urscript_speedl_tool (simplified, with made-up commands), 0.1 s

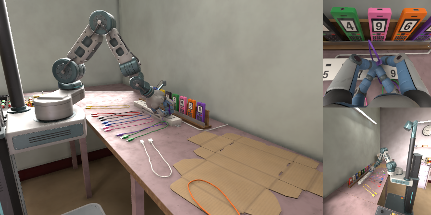R 35 368 1094, 58 74 35, -6 46 -88, 0, tips 0 -10 149, 24 0 157, 0 5 149, -10 0 152. Base. Camera 416, 0 30 95, 100 -1 0

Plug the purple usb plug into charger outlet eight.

speedl(in_tool([0.007, -0.002, 0.006, 0.00, 0.00, 0.00]), a=5)
rq_move(255)
set_thumb([0.000, 0.000, 0.000])
set_index([0.000, 0.000, 0.000])
set_middle([0.000, 0.000, 0.000])
set_ring([0.000, 0.000, 0.000])
set_base([0.000, 0.000, 0.00])
